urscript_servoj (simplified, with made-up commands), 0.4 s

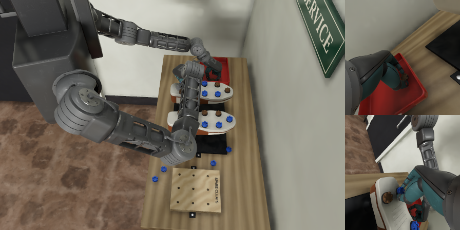R joints 49 16 -72 92 70 -55 -53, 444 128 166, 24 15 -96, -33 94 7, 8, tips 15 32 124, 15 65 125, 7 45 62, -10 43 56. L joints 37 26 -41 57 50 -42 -13, 657 241 25, -1 0 -100, -91 42 1, 14, tips 15 -26 124, 15 -65 125, 7 -45 62, -10 -44 56. Torso joints 432. Base. Camera 153 -757 1107, 16 60 -79, 96 -27 -1
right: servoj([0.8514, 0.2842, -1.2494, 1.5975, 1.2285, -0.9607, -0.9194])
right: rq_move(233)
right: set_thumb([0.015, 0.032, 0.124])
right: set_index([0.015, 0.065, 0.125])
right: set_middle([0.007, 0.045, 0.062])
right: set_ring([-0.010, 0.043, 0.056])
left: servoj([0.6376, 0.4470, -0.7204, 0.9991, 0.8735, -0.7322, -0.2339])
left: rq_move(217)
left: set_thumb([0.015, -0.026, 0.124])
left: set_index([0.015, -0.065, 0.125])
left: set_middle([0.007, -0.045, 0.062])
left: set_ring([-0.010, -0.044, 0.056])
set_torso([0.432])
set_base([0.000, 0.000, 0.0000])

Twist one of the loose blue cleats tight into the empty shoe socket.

right: servoj([0.6735, 0.2312, -1.2016, 1.7720, 0.4033, -1.0793, 0.0440])
right: rq_move(255)
right: set_thumb([0.017, 0.050, 0.117])
right: set_index([0.018, 0.044, 0.118])
left: servoj([0.6423, 0.4479, -0.7198, 1.0040, 0.8710, -0.7390, -0.2292])
left: rq_move(199)
left: set_thumb([0.015, -0.022, 0.124])
left: set_index([0.015, -0.072, 0.125])
left: set_middle([0.007, -0.043, 0.072])
left: set_ring([-0.010, -0.040, 0.064])
set_base([0.000, 0.000, -0.0001])
